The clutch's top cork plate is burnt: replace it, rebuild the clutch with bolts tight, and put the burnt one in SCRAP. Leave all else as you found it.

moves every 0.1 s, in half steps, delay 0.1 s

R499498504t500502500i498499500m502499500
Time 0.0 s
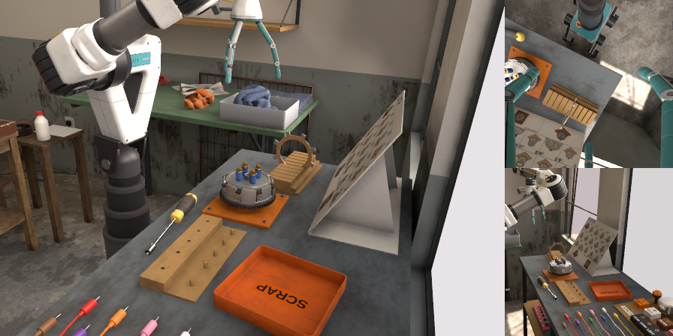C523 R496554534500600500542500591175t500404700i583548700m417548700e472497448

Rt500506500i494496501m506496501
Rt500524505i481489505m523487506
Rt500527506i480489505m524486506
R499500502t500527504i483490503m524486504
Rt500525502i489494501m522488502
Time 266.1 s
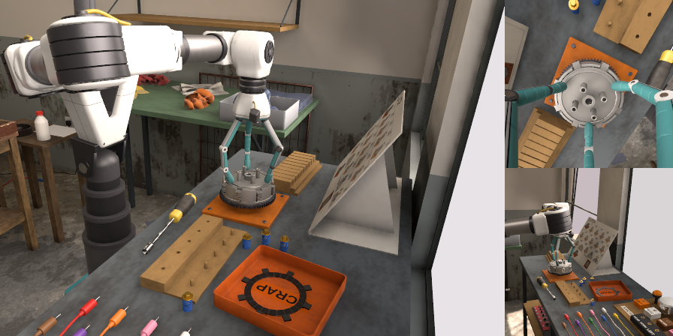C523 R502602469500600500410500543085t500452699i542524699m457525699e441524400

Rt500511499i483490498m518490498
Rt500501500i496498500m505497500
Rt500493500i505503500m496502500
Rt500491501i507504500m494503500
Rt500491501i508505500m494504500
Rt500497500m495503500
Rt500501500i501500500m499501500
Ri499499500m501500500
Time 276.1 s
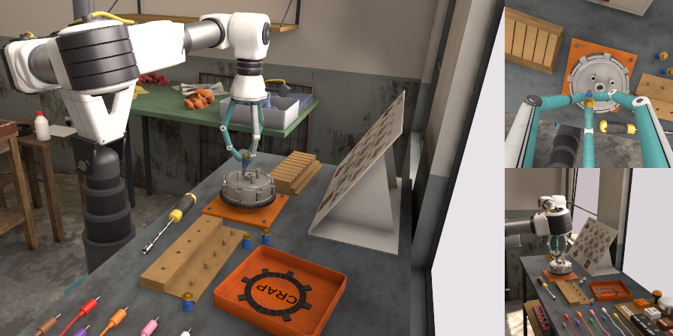C523 R499593474500600500440500420012t500488699i510507699m488506699e444525402

R499500502
hold
hold
R498498503
R498494503
hold
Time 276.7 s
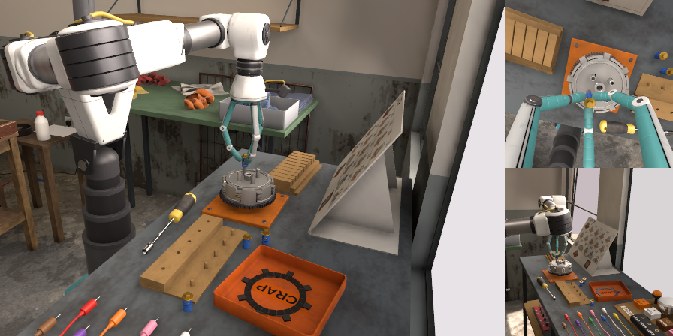C523 R499593474500600500440500420012t500488699i511507699m489506699e444525402

R498494503
R498498503t500503500i494496498m507497498
hold
R498502503
hold
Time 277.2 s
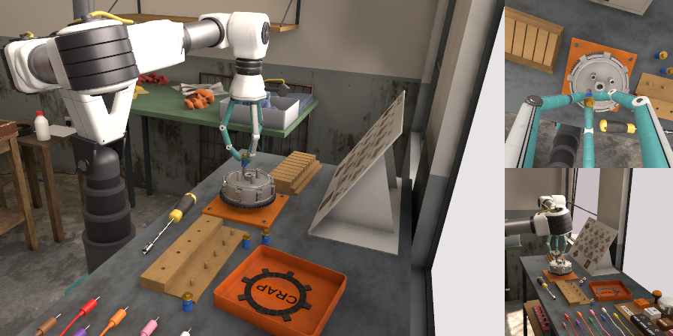C523 R499593474500600500440500420013t500487700i511506699m489506699e444525402

hold
R500500503
hold
hold
hold
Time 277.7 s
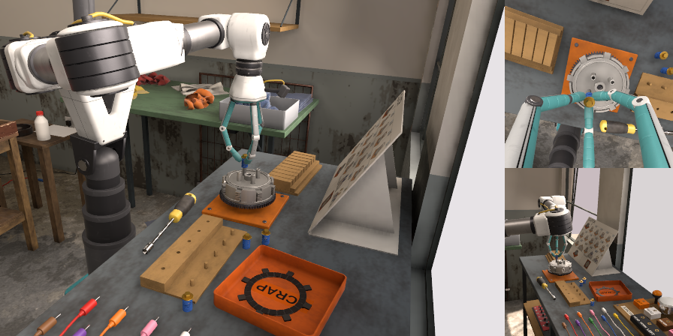C523 R499593474500600500440500420013t500487700i511506699m489506699e444526402

hold
R498502503
R499506504
R500508503
R500508503
R500508503
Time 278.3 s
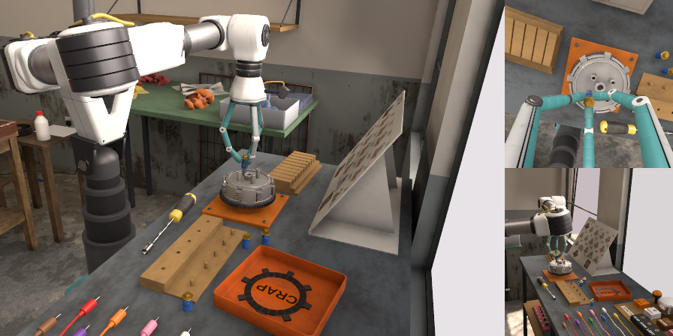C523 R499594475500600500440500420013t500487700i511506699m489506699e444526402

R499508504
R498508503t500505498i494497498
R499508502
R499504502
hold
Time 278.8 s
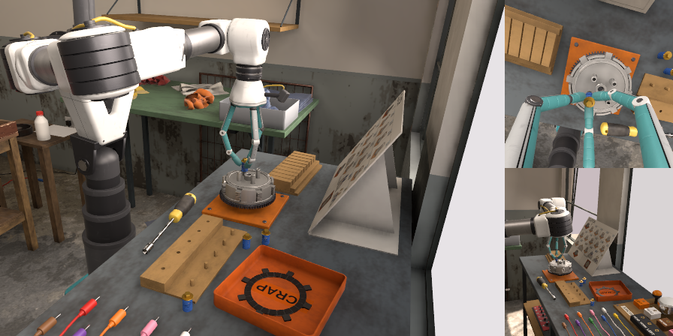C523 R499596475500600500440500420012t500488699i511506699m489507699e444527402

Rt500504499m506496498
hold
hold
hold
hold
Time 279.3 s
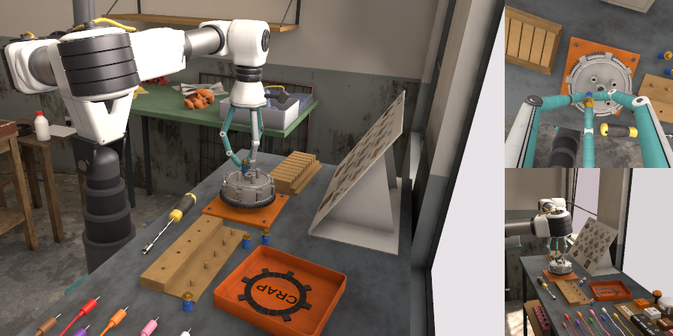C523 R499596474500600500440500420013t500488699i511506699m489506699e444528401

R499494504
hold
hold
hold
R499498502
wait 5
R499496502
hold
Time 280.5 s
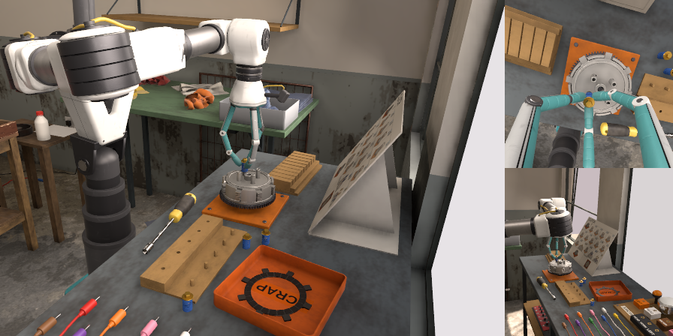C523 R499596475500600500440500420013t500488699i511506699m489506699e444527402

hold
R499496504
hold
Rt500503499i495498499m505497498
Rt500501500i498499500m502499500
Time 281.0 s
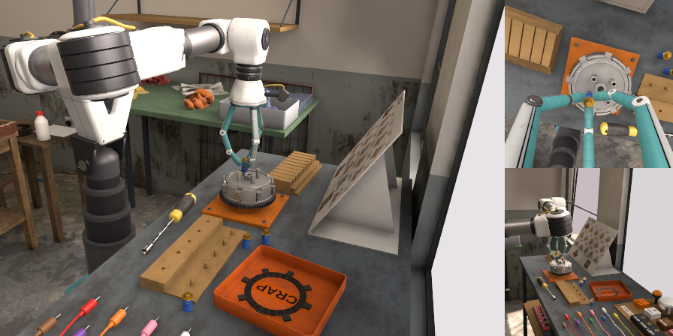C523 R499596475500600500440500420013t500488699i511506699m489506699e444527402

Rt500499500i501500500m499500500
Rt500499500m499501500
Rt500498500i502501500m498501500
Rt500497500i502501500m498501500
Rt500496500i502502500m498501500
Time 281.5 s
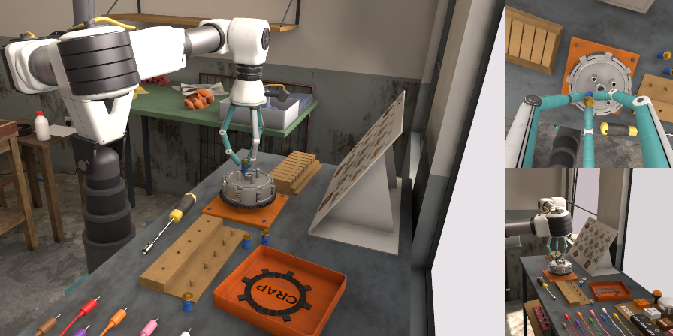C523 R499596475500600500440500420017t500485700i513507700m487507699e444527402

Ri502501500
Rm499501500
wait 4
R499496502
Re496490499
hold
hold
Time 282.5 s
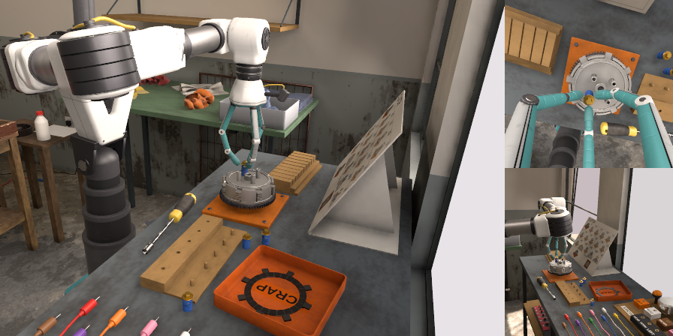C523 R499595475500600500440500420023t500482700i515509700m485509700e444527402

hold
hold
Rt500498500i502502500m498501500
Rt500495500i505503500m495503500
Rt500495500
hold
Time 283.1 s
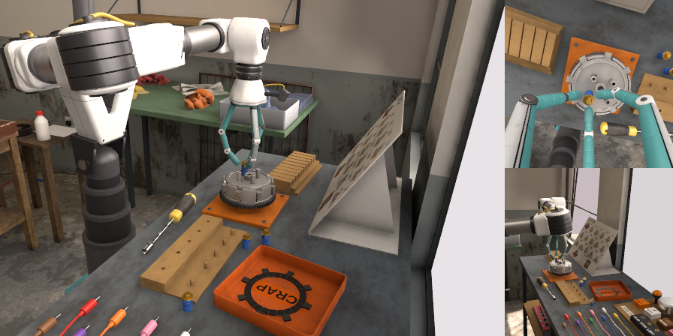C523 R499595475500600500440500420028t500479700i517510700m482510700e444526402

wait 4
R499496502
hold
hold
hold
R499498504t500503500i497498500m503499500
Rt500503499i497498499m503498499
Rt500505498i494497498m506497498
Rt500501500i499500500m500499500
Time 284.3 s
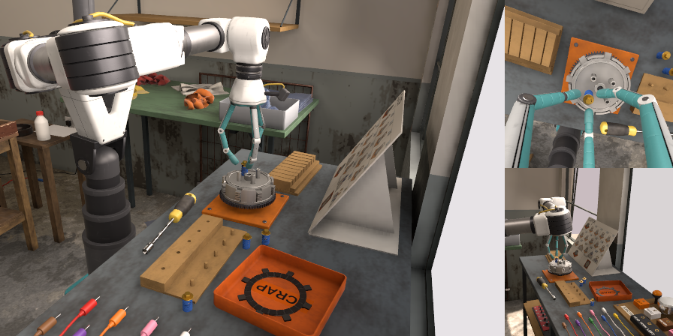C523 R499595474500600500440500420029t500479699i518510699m482511699e444525402

Rt500503500i496498499m504498499
hold
Rt500499501i501500501m499501501
Rt500502500i497498500m502498500
Rt500499500i502501501m498501501
hold
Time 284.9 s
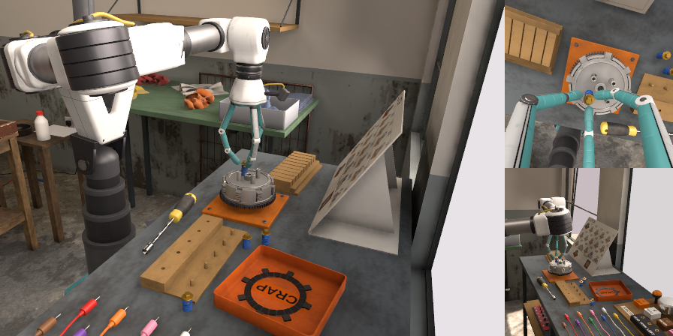C523 R499595475500600500440500420020t500483699i513508699m486508699e444525402

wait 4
Rt500504500i496498500m504498500
Rt500510500m508495500
Rt500505500i496498500m504498500
Rt500499500i496498500m499500500
R499500502t500498500i496498500
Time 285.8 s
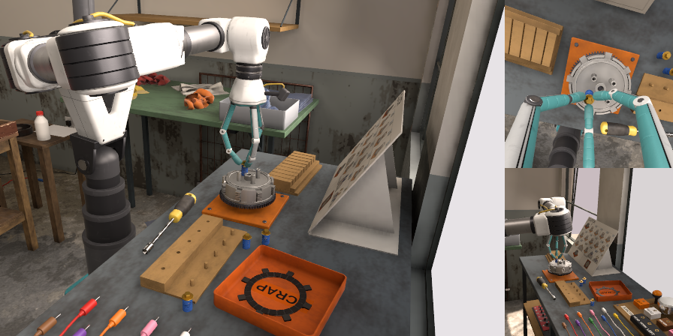C523 R499595475500600500440500420015t500487699i512507699m488507700e444525402

Rt500504499i496498498m506497498
Rt500509498i492495497m511494497
hold
Rt500506498i493496497
Rt500505498i493496497m508495497
R500502503500526500500t500507498i492495497m509495497
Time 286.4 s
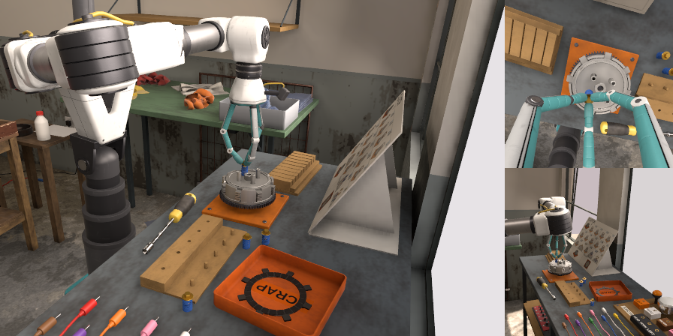C523 R499595475500600500440500420007t500490698i508505698m491505699e444525402

R500502503500574500500i490495496m511494496
R500502503500620500500t500508497i489494495m512493495
R499502502500648500500t500509497i488493495m513492495e493478499
R499502502500660500500t500510496i486492494m515491493
R499502502499662502500
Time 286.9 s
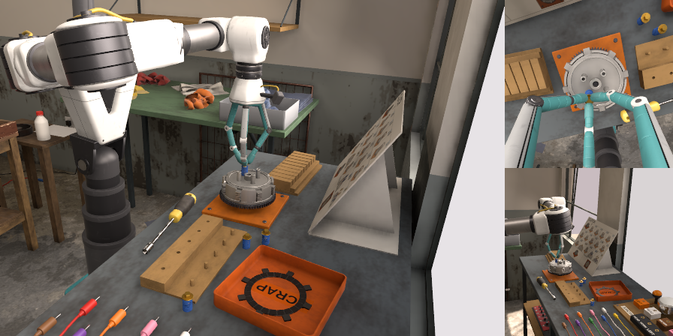C523 R499595474500600501405500470006t500491698i508505698m491505698e443524402

R500502503499664502500e496476502
R499502504499664502500
R499502504498664499500e494470505
R499502504498664499500
R500502503500662500500
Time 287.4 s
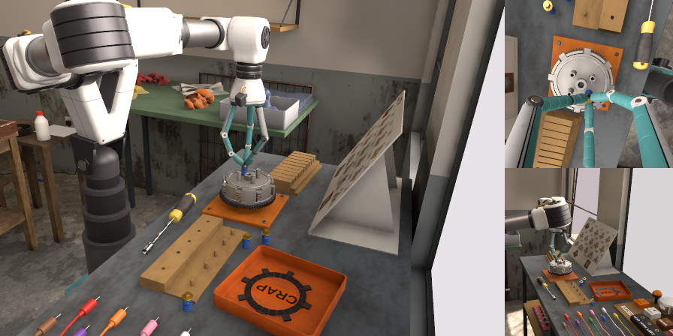C523 R499595474500600500431500573006t500491698i509505698m492506698e443518403

R500502503500662500500e492472504
R500502503500662500500
R500502503500664500500e492468507
R500502503500664500500
R500502503500664500500e491466508
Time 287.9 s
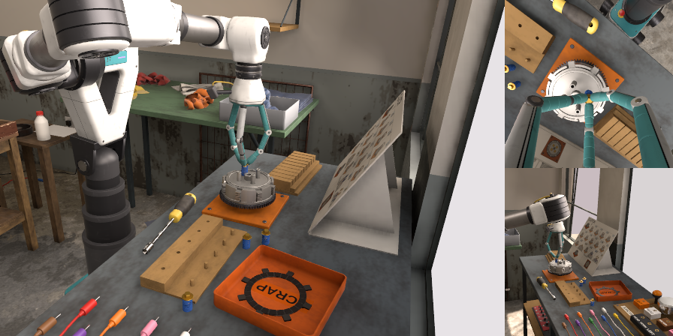C523 R499595475500600500536500593006t500491698i509504698m492505698e441512404

R500502503500662500500
R500502503500662500500e492460514
R500502503500662500500
R500502503500664500500
R499502502500664500500e491462515
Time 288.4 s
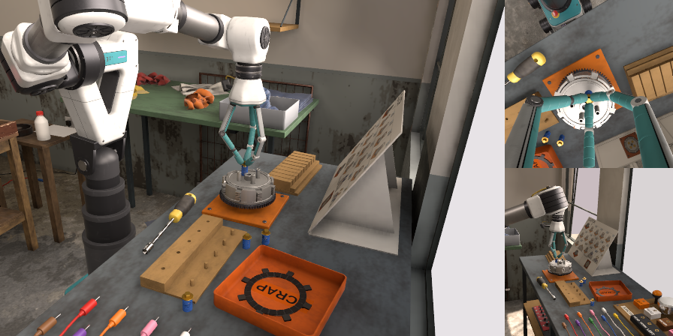C523 R499595475500600500600500509006t500491698i509504698m492505698e440505407

R499502502500664500500
R499502502499662502500e492454524
R499502502499662502500
R499502502500662500500e491450531
R499502502500664500500
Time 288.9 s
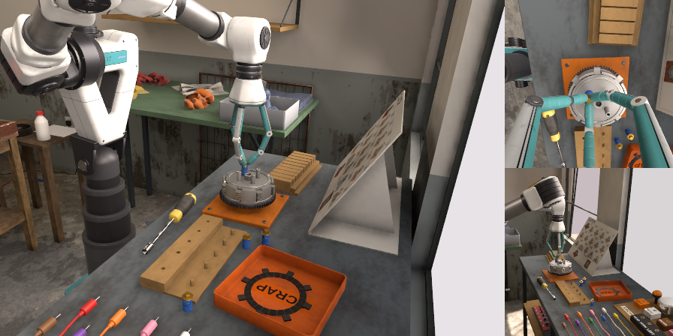C523 R499595475500600500551500414006t500491698i509504698m492505698e438496411

R499502502500636500500
R499502502500590500500
hold
hold
hold
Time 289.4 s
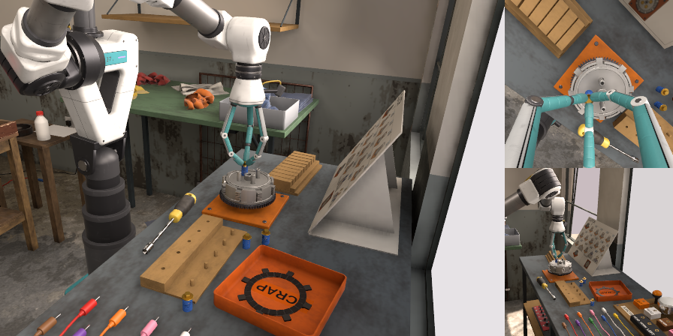C523 R499595475500600500482500402006t500491698i509504698m492505698e437489416

hold
R499500502m515491494
R499498502500492500500t500506498i490495496m510494496
R499496502500450500500t500500501i498500499m502498499
R499494502500402500500t500495502i503503501m497502501e504530478
R499494502500362500500t500494502i504503501m496502501
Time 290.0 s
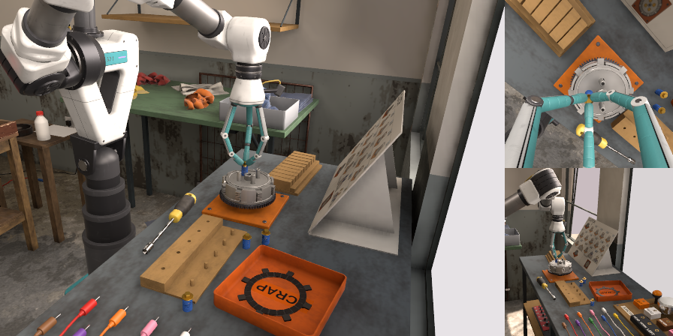C523 R499595475500600500493500400007t500490698i508505698m491505699e437489415

R500494503500344500500t500495501i505503502m496503501
R499496504500340500500t500498500i502501501m498501501e510552470
R500498503498338499500t500501500
R498498503498338499500t500501500e506542476
R499498502498338499500
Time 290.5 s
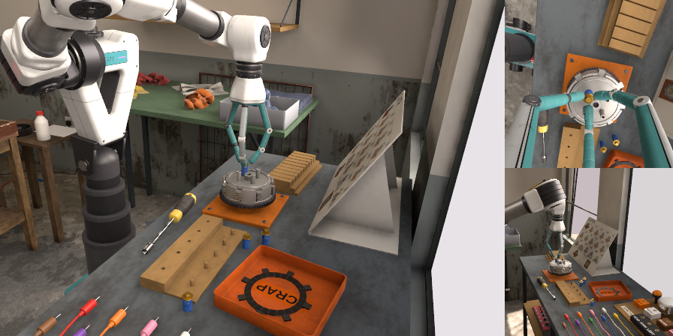C523 R499594475500600500584500445017t500485700i513508700m487507700e439498410

R498498503500338500500
R500498503499338502500e508540483
R500500503499338502500
R500498503500338500500
R499498504500338500500e504536485
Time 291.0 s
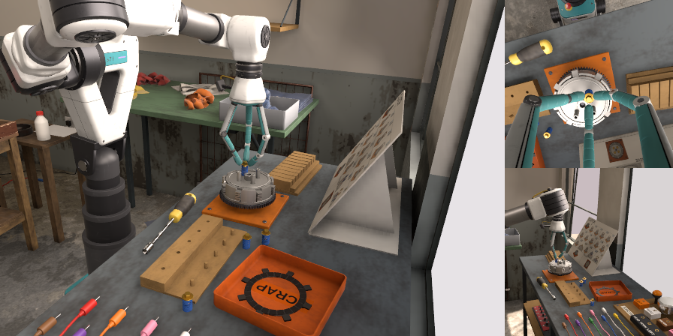C523 R499594474500600500586500552017t500485700i513508700m487507700e440506406

R498498503500338500500
R498498503498338499500
R499498504498338499500e504536488
R499500502498338499500
R499498502499338502500e503528492
